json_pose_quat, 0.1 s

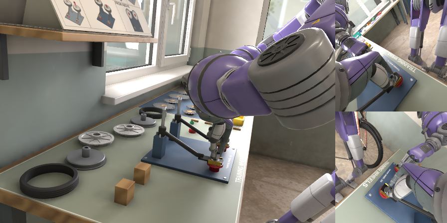R 297 -76 60, 0 -1 -100, -14 99 -1, 2, tips 14 35 124, 17 60 125, 7 44 66, -10 41 57. L 296 74 59, 1 0 -100, 35 93 1, 3, tips 14 -34 124, 17 -60 125, 7 -44 66, -10 -41 58. Base. Camera 231 756 349, 29 -92 -27, -94 -33 10
{"right": {"position": [0.297, -0.076, 0.060], "rotation": [0.002, 0.072, -0.997, 0.003], "gripper": 0.002, "thumb": [0.014, 0.035, 0.124], "index": [0.017, 0.060, 0.125], "middle": [0.007, 0.044, 0.066], "ring": [-0.010, 0.041, 0.057]}, "left": {"position": [0.296, 0.074, 0.059], "rotation": [0.003, 0.180, 0.984, 0.003], "gripper": 0.003, "thumb": [0.014, -0.034, 0.124], "index": [0.017, -0.060, 0.125], "middle": [0.007, -0.044, 0.066], "ring": [-0.010, -0.041, 0.058]}, "base": [0.000, 0.000, 0.000]}

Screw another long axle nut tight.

{"right": {"position": [0.296, -0.077, 0.060], "rotation": [-0.001, -0.133, -0.991, 0.001], "gripper": 0.000, "thumb": [0.020, 0.063, 0.112], "index": [0.021, 0.032, 0.111], "middle": [0.007, 0.044, 0.064]}, "left": {"position": [0.296, 0.073, 0.060], "rotation": [0.000, 0.385, 0.923, 0.000], "gripper": 0.000, "thumb": [0.019, -0.062, 0.112], "index": [0.021, -0.032, 0.112], "middle": [0.007, -0.045, 0.063], "ring": [-0.010, -0.042, 0.056]}}
